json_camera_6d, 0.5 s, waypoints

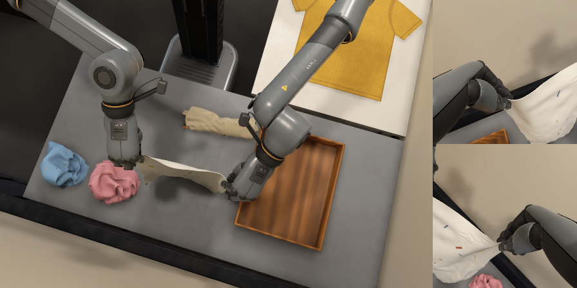R -185 30 755, -1 36 93, -3 93 -36, 0, tips 15 43 124, 24 51 125, 6 51 126, -13 48 121. L 28 98 787, -41 20 89, 29 -90 34, 0, tips 14 -40 124, 24 -49 124, 6 -52 126, -13 -48 121. Base. Camera 1165, 0 -20 -98
{"right": {"position": [-0.185, 0.030, 0.755], "rotation": [0.999, 0.033, -0.003, -0.032, 0.931, -0.364], "gripper": 0.000, "thumb": [0.015, 0.043, 0.124], "index": [0.024, 0.051, 0.125], "middle": [0.006, 0.051, 0.126], "ring": [-0.013, 0.048, 0.121]}, "left": {"position": [0.028, 0.098, 0.787], "rotation": [-0.866, -0.392, -0.309, 0.286, -0.897, 0.338], "gripper": 0.000, "thumb": [0.014, -0.040, 0.124], "index": [0.024, -0.049, 0.124], "middle": [0.006, -0.052, 0.126], "ring": [-0.013, -0.048, 0.121]}, "base": [0.000, 0.000, 0.000]}

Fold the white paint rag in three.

{"right": {"position": [-0.188, 0.039, 0.762], "rotation": [0.962, 0.173, -0.213, -0.244, 0.896, -0.370], "gripper": 0.000, "thumb": [0.020, 0.072, 0.111], "index": [0.022, 0.034, 0.118], "middle": [0.006, 0.040, 0.120], "ring": [-0.013, 0.048, 0.120]}, "left": {"position": [0.030, 0.101, 0.762], "rotation": [-0.915, -0.364, -0.173, 0.285, -0.888, 0.360], "gripper": 0.000, "thumb": [0.020, -0.070, 0.111], "index": [0.022, -0.032, 0.117], "middle": [0.006, -0.041, 0.120], "ring": [-0.012, -0.048, 0.121]}, "base": [0.000, 0.000, 0.000]}
